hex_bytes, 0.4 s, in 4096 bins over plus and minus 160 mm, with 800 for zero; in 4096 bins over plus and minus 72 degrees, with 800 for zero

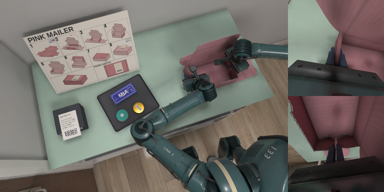R 424 898 431, 25 96 12, -42 0 91, 4. L 214 932 394, -19 75 63, 96 -1 29, 11. Base. Camera 958, 0 95 30, 100 0 0

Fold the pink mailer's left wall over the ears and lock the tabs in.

800800800800800800EED8B28017438097FD7FBEC7800800800
